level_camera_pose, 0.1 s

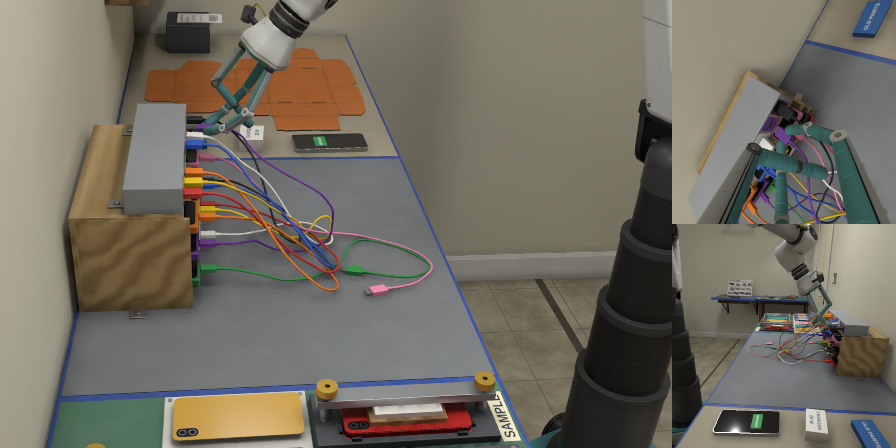R -177 565 1273, -58 81 -4, 81 58 11, 39, tips 0 53 154, 12 2 199, -12 2 198. Base. Camera 1596, 3 50 86, 100 -5 0
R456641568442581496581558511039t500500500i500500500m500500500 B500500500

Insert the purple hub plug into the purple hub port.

R455641568442581497580558511024i482499493m518499494
